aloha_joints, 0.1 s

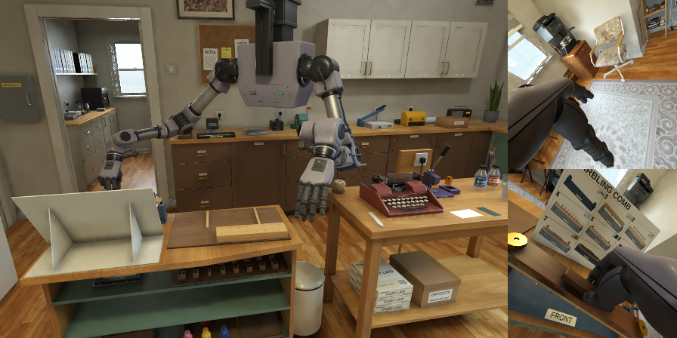R joints 8 43 78 68 -62 -46, 481 -513 993, 0 0 -100, 86 51 0, 12, tips 14 33 124, 22 60 125, 5 60 125, -12 41 57, -27 38 53. L joints 6 21 119 18 -86 10, 488 351 1126, 0 0 -100, -100 0 0, 96, tips 15 12 123, 26 -105 124, 5 -106 125, -16 -106 122, -40 -102 103. Torso joints 666. Base. Camera 1226 611 1478, -82 -48 -30, -51 86 -1
[0.099, 0.374, 2.073, 0.318, -1.497, 0.179, 1.00, 0.015, 0.012, 0.123, 0.026, -0.105, 0.124, 0.005, -0.106, 0.125, -0.016, -0.106, 0.122, -0.040, -0.102, 0.103, 0.145, 0.748, 1.353, 1.184, -1.074, -0.806, 0.12, 0.014, 0.033, 0.124, 0.022, 0.060, 0.125, 0.005, 0.060, 0.125, -0.012, 0.041, 0.057, -0.027, 0.038, 0.053, 0.666, 0.000, 0.000, 0.000]

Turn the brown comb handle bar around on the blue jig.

[0.100, 0.371, 2.072, 0.317, -1.496, 0.177, 1.00, 0.015, 0.012, 0.123, 0.026, -0.105, 0.124, 0.005, -0.106, 0.125, -0.016, -0.106, 0.122, -0.040, -0.102, 0.103, 0.151, 0.748, 1.348, 1.184, -1.077, -0.811, 0.00, 0.019, 0.063, 0.111, 0.021, 0.044, 0.119, 0.005, 0.043, 0.117, -0.012, 0.042, 0.056, -0.027, 0.039, 0.052, 0.666, 0.000, 0.000, 0.000]
